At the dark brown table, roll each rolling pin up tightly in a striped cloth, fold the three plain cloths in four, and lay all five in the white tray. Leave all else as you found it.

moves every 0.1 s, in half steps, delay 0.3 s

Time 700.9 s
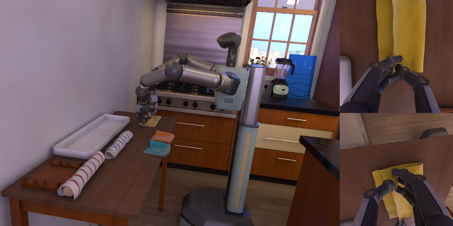C516 R478627696508599492598491481001t500492645i523505646m500510648r477507646e530521740 L470628646512593533597495478000t500508644i523498646m500490649r477495646e511531570

Rm500507500 Li500490500m500492499r500491500
Rr500503500
hold
hold
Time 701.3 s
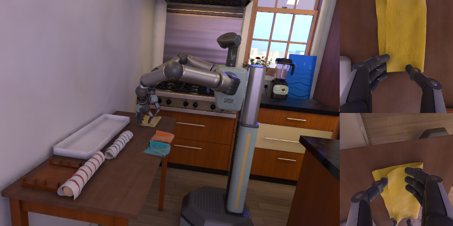C516 R478627696508599492598491481044t500468645i523530647m500530647r477530647e530521740 L470628646512593533597495478044t500532645i523473647m500471647r477472647e511531570

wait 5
R502498500
R502496500 L500496500
R500496500
R500494500 L500494500
R500494502 L500494500
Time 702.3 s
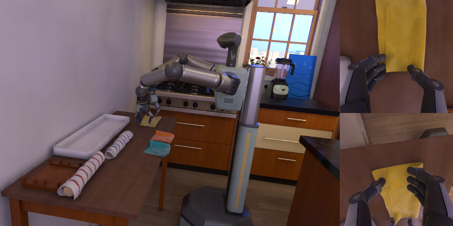C516 R478626696508599492598491481048t500466645i523532647m500532647r477532647e530521740 L470628646512593533597495478048t500534645i523468647m500468646r477468647e511531570

R500494502 L500494502
R500494502 L500494502
R500494500 L498494502498500500500
R500492500 L498492500
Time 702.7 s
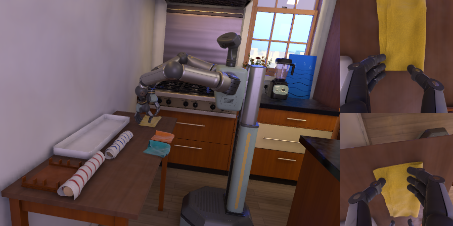C516 R477626696508599492598491481048t500466645i523532647m500532647r477532647e530521740 L469627646512593533597495478048t500534645i523468647m500468646r477468647e511530571

R498492502 L500492502
R498490502 L500490502498500500500
R498490502 L498490502
R498490502 L498490502
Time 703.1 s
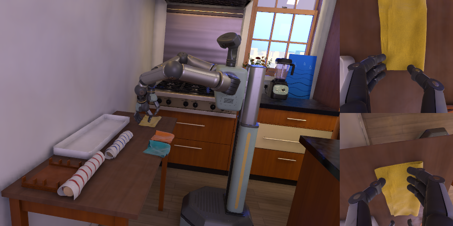C516 R477624696508599492598491481048t500466645i523532647m500532647r477532647e530520739 L468626646513594533597495478048t500534645i523468647m500468646r477468647e511530572

R496490501 L496490501498500500500
R494490501 L496490501
R494490501 L494490503496500501500
R494490501 L494490503
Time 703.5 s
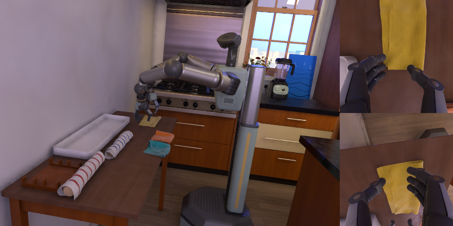C516 R476623697508599492598491482048t500466645i523532647m500532647r477532647e530520738 L467624646513594531597494478048t500534645i523468647m500468646r477468647e510528574

R496490501 L496488503498500502500
R496490501 L496488499498500500500
R498488500 L498488500496500501500
R502486500 L502486500
